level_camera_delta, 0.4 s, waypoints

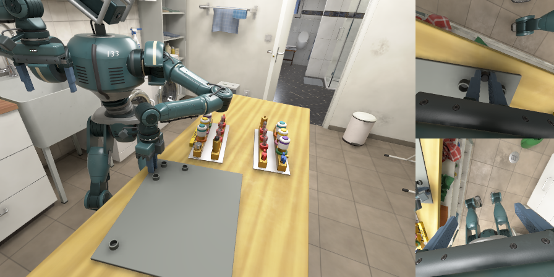R -453 231 622, 0 100 0, -100 0 -9, 110. L -168 499 595, 0 100 1, 25 -1 97, 16. Base. Camera 1383, 3 52 85, 100 -6 0

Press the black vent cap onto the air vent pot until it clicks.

R500499500 L500486500500500500484 B500500500
